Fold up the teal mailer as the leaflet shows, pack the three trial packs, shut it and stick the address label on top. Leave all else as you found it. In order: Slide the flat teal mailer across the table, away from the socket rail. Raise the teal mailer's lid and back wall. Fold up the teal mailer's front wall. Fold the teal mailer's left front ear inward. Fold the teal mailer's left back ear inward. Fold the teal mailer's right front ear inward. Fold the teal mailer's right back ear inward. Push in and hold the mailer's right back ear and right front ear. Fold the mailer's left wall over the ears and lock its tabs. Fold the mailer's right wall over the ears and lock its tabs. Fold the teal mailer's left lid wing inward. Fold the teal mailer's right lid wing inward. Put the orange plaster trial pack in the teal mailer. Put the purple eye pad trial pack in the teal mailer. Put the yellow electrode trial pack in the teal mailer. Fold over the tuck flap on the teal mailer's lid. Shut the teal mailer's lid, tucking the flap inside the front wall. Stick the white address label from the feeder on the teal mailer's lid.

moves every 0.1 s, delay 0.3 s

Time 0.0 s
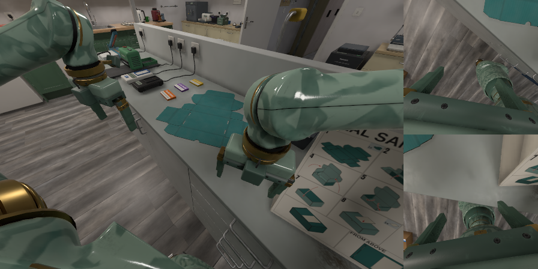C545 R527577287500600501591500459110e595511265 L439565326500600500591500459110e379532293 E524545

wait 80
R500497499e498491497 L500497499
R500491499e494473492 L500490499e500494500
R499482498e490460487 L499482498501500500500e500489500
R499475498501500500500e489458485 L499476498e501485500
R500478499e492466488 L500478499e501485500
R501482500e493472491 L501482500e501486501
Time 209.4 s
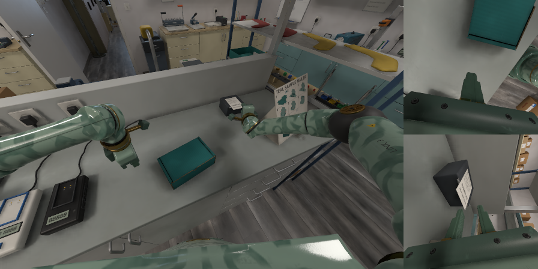C549 R557614404504525597492404525030e592555308 L442609310498600503558504418000e382559271 E495549

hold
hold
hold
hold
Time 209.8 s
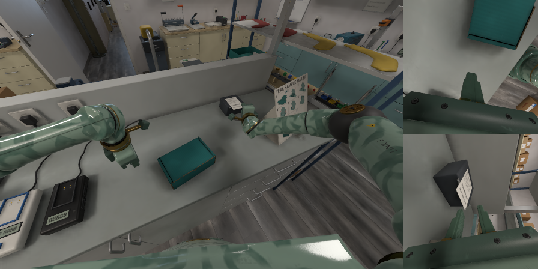C549 R557614404504525597492404525030e592555308 L442609310498600503558504418000e382559271 E495549

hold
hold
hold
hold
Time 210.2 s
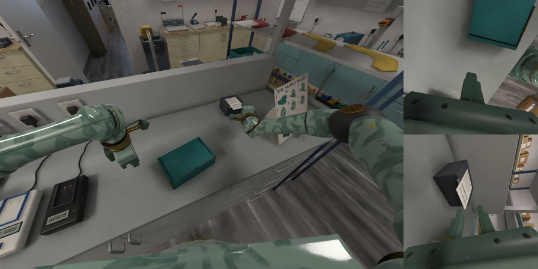C549 R557614404504525597492404525030e592555308 L442609310498600503558504418000e382559271 E495549

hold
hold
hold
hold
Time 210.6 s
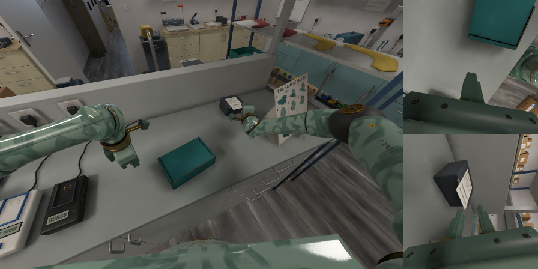C549 R557614404504525597492404525030e592555308 L442609310498600503558504418000e382559271 E495549

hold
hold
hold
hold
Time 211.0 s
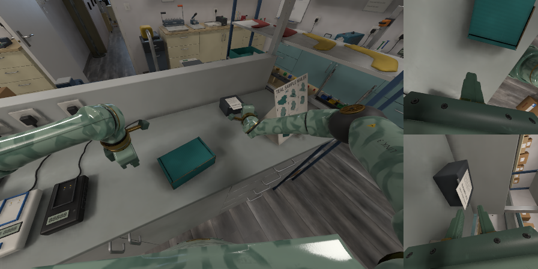C549 R557614404504525597492404525030e592555308 L442609310498600503558504418000e382559271 E495549

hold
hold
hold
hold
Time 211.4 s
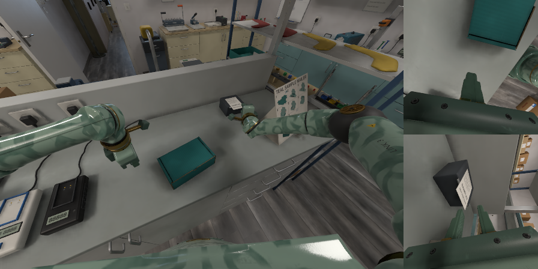C549 R557614404504525597492404525030e592555308 L442609310498600503558504418000e382559271 E495549

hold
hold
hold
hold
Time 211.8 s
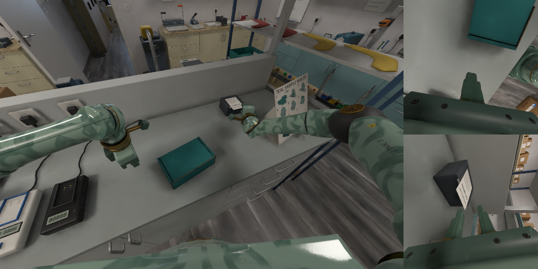C549 R557614404504525597492404525030e592555308 L442609310498600503558504418000e382559271 E495549

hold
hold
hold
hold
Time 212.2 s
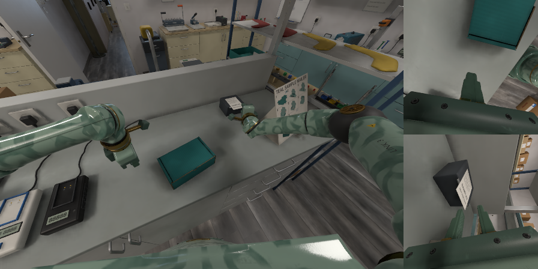C549 R557614404504525597492404525030e592555308 L442609310498600503558504418000e382559271 E495549

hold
R500508506
R499517514501500499496
R497517520
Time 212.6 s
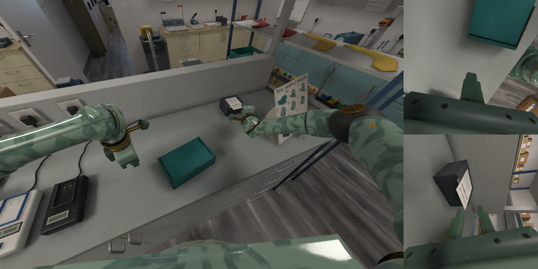C549 R557614404504525597492404525030e592555308 L442609310498600503558504418000e382559271 E495549

R495511522500501500500
R494505519500501500500
R495501514
R497500508
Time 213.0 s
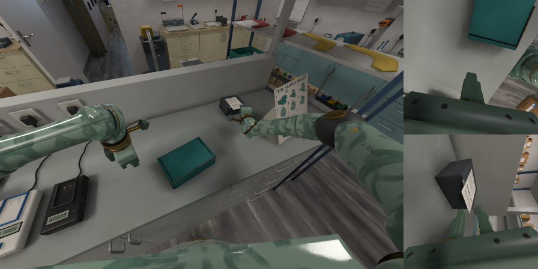C549 R557619409505524597491403524026e585560308 L442609310498600503558504418000e382559271 E495549

R499500503500501500500
hold
R500499499500500500474
hold
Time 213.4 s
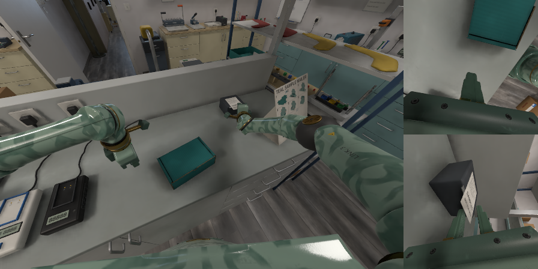C549 R555621416505524597491403524026e576565309 L442609310498600503558504418000e382559271 E495549

hold
hold
hold
hold
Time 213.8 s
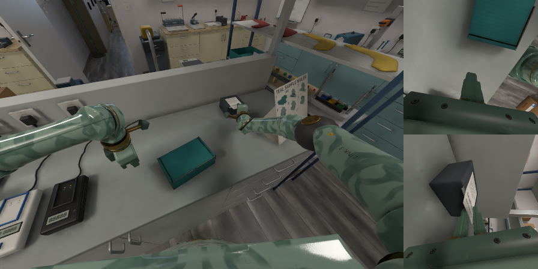C549 R555621416506524597491403524000e576565309 L442609310498600503558504418000e382559271 E495549

R502499497
R503498493
R504495487
R505491483500500499500
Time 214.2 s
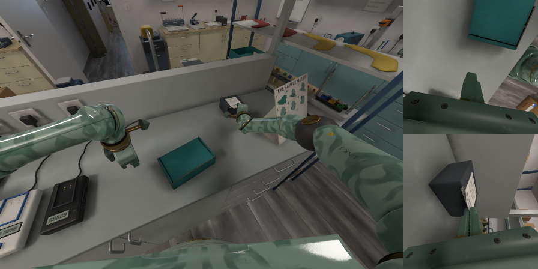C549 R555621416506524597492403524000e576565309 L442609310498600503558504418000e382559271 E495549

R506485482
R504479480
R493475473500498500500e527478496
R479473467500497500500
